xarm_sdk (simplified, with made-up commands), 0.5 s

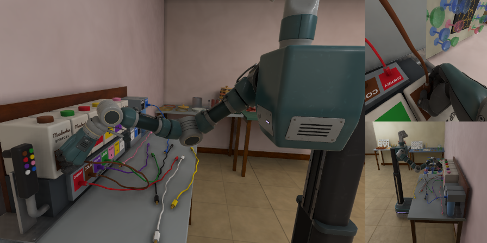R 702 -17 1000, 81 -28 -51, -3 85 -53, 7, tips 21 31 106, 18 60 107, 7 45 63, -10 43 55, -22 42 50. Base. Camera 264 538 1290, 10 -97 -23, -99 -11 3
arm.set_servo_cartesian([702.0, -16.9, 999.6, -133.5, 42.8, -142.1])
arm.set_gripper_position(63)
arm.move_thumb(20.7, 30.8, 106.4)
arm.move_index(18.2, 60.4, 107.2)
arm.move_middle(6.6, 45.4, 62.6)
arm.move_ring(-10.5, 43.4, 55.5)
arm.move_little(-21.8, 41.7, 50.5)
base.move(0.0, 0.0, 0.0)

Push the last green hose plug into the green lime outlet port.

arm.set_servo_cartesian([643.2, -61.2, 1030.4, -138.1, 46.2, -154.0])
arm.set_gripper_position(150)
arm.move_thumb(17.1, 24.6, 106.6)
arm.move_index(17.3, 69.1, 107.1)
arm.move_middle(6.6, 43.1, 72.1)
arm.move_ring(-10.3, 41.1, 63.5)
arm.move_little(-20.9, 39.4, 56.7)
